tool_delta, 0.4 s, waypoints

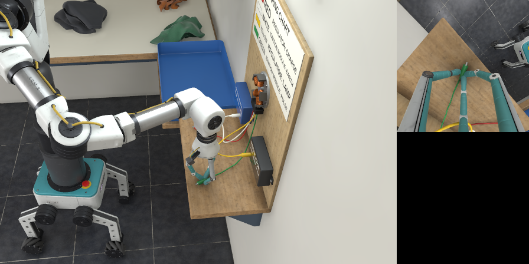R 49 1083 828, 0 100 0, -41 0 91, 6, tips 0 -12 199, 4 7 197, -5 6 198. Base. Camera 1944, 2 72 69, 100 -3 0

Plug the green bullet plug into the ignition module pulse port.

R501512474503491531497t500516494i488488494m514489493 B500500500
